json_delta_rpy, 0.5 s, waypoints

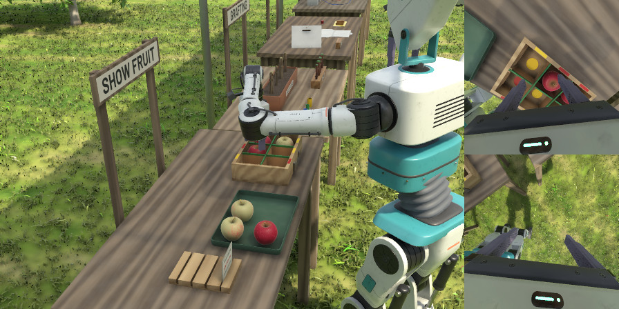R 377 -341 326, 0 0 -100, 0 -100 0, 128. L 532 255 113, 1 0 -100, 100 -9 1, 86. Base. Camera -846 1275 926, 74 -50 -45, -57 -82 -4

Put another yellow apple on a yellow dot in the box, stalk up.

{"right": {"position": {"x": 0.1, "y": 0.2, "z": 0.1}}, "left": {"position": {"x": -145.9, "y": 141.1, "z": -8.8}, "rotation": {"roll": 0.2, "pitch": 0.5, "yaw": -0.7}}}
